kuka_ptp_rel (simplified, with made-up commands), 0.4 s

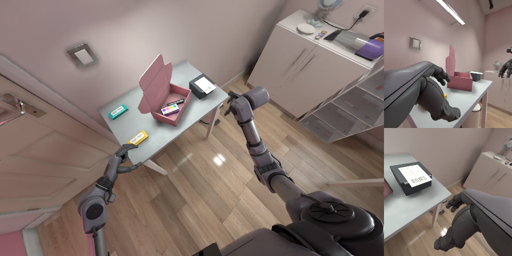R joints 14 21 118 11 -102 60, 501 -366 84, 10 34 -94, 67 -72 -19, 77, tips 15 1 125, 25 93 125, 5 93 125, -11 40 66, -27 38 60. L joints -12 23 127 73 -44 -4, 445 149 84, 21 -80 -57, -85 14 -51, 66, tips 15 -7 124, 24 -87 126, 5 -88 125, -11 -40 66, -27 -38 60. Torso joints 456. Base. Camera 216 -25 668, 39 -17 -90, -41 -91 0

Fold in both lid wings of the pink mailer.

R: PTP_REL {A1 9.63, A2 -5.24, A3 -9.52, A4 4.35, A5 8.01, A6 0.14}
R: GRIP(87.4)
R: SET_index({index_x 0.3, index_y 1.6, index_z 0.0})
R: SET_middle({middle_x 0.0, middle_y 1.4, middle_z 0.0})
L: PTP_REL {A1 14.54, A2 0.91, A3 -12.67, A4 17.65, A5 -15.48, A6 -3.63}
L: GRIP(59.4)
L: SET_thumb({thumb_x 0.1, thumb_y -0.1, thumb_z 0.0})
L: SET_index({index_x -0.3, index_y 0.9, index_z 0.0})
L: SET_middle({middle_x 0.0, middle_y 0.8, middle_z 0.0})
L: SET_ring({ring_x -0.1, ring_y -0.6, ring_z -0.2})
L: SET_little({little_x -0.3, little_y -0.4, little_z -1.1})
